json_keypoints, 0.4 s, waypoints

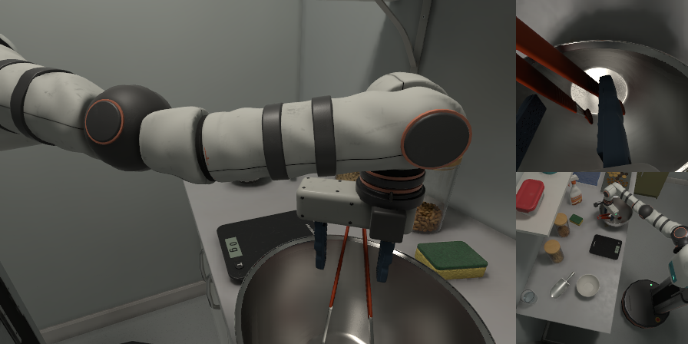R 437 -548 120, 5 -2 -100, 54 -84 4, 66. Camera 159 -681 390, 52 74 -42, 81 -59 -3
{"arm": {"points": [431.8, -546.2, 240.1, 414.0, -512.1, 118.5, 460.8, -584.3, 121.9]}}

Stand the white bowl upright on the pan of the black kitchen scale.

{"arm": {"points": [412.4, -539.2, 291.8, 395.2, -504.9, 170.2, 445.0, -575.1, 173.9]}}
